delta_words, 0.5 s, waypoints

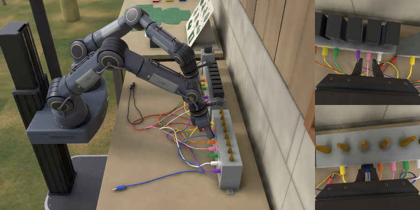R 175 864 973, 36 93 -1, -3 0 -100, 12. L 163 837 1210, 35 94 0, 0 0 -100, 27. Base. Camera 1741, -3 59 81, 100 4 0

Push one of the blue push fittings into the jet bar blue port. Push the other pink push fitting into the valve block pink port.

R left 5 tipaway 0 close 12 L left 99 up 13 away 65 ccw 25 B501500501
